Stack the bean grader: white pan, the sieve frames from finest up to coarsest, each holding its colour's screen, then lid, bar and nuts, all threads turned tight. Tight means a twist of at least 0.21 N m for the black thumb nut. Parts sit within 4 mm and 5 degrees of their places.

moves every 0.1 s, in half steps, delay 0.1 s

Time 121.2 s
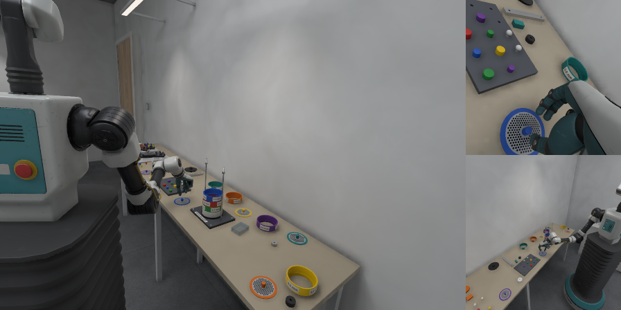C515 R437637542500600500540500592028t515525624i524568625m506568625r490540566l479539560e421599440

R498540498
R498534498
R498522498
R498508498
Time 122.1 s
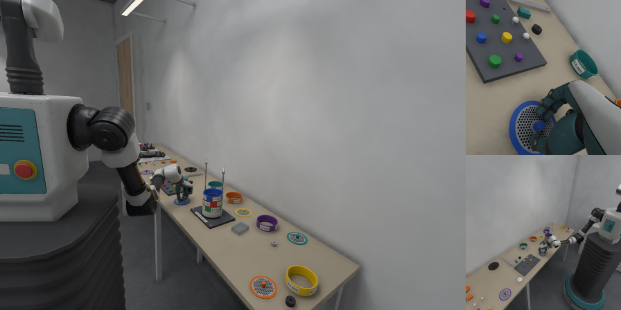C515 R437645542500600500540500592024t515527624i524567625m506566625r490540566l479539560e421600440

Rt500504500i500496500m500496500
Rt500503500i500496500m500496500
Rt500504500i500496500m500496500
Rt500504500i500496500m500495500
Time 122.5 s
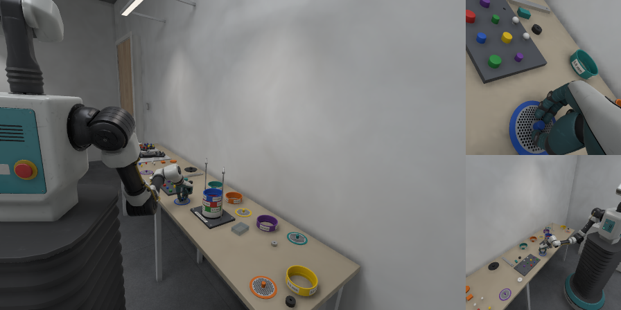C515 R437645542500600500540500592014t515532624i524562625m506561625r490540566l479539560e421600440

Rt500504500i500496500m500496500
Rt500504500i500496500m500495500
Rt500499500i500495500m500501500
Rt500503499i500499499m500499499
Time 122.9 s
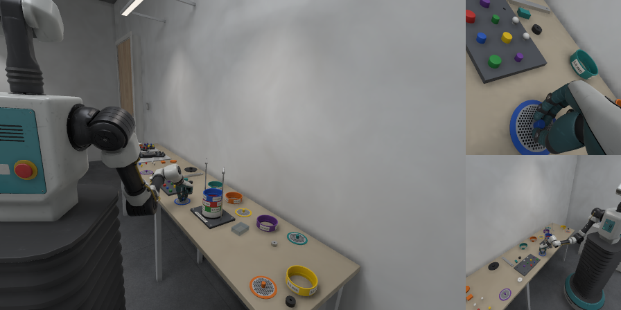C515 R437645542500600500540500592008t515535625i524558625m506558626r490540566l479539560e421600440

Rt501508497i499498499m500497498r500501498l500500498
Rt501513496i499497498m500495498r500500497l501500497
Rt501509498i499497499r500500497
Rr500500497l501501497
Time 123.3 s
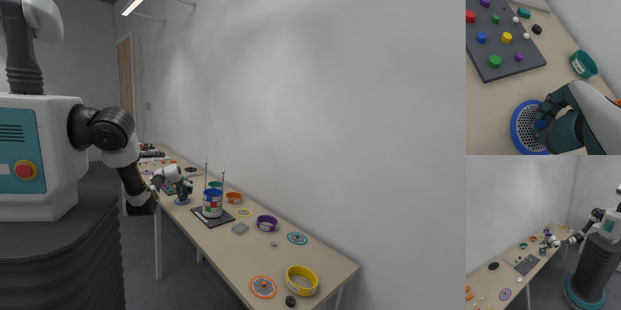C515 R437645542500600500540500592007t515536624i524558625m506558625r490540565l479539558e421600440

Ri499496499r500500497
R498490498t500508497r500500497l501500498
R498470498r500500497l500500498
R498446498l500500498
